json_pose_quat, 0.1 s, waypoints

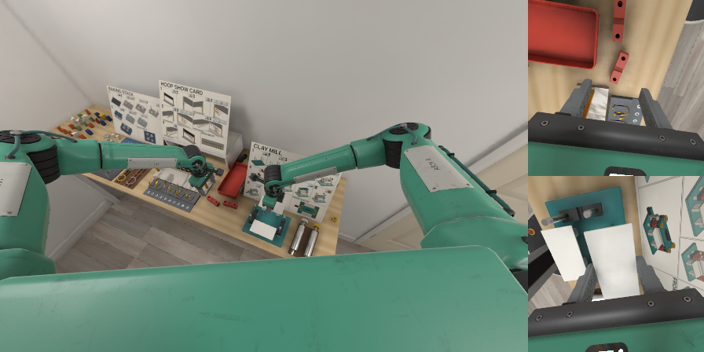R 470 -61 135, 0 0 -100, 90 -44 0, 55. L 572 226 145, 0 -1 -100, -89 45 0, 68. Base. Camera 130 -4 841, 58 -4 -82, -6 -100 0
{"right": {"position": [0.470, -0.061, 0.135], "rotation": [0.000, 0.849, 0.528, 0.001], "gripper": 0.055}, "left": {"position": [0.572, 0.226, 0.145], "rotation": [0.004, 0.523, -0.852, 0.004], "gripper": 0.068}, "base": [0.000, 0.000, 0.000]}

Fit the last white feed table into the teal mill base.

{"right": {"position": [0.471, -0.060, 0.123], "rotation": [0.002, 0.847, 0.532, -0.001], "gripper": 0.045}, "left": {"position": [0.571, 0.227, 0.145], "rotation": [0.001, 0.523, -0.852, 0.001]}}
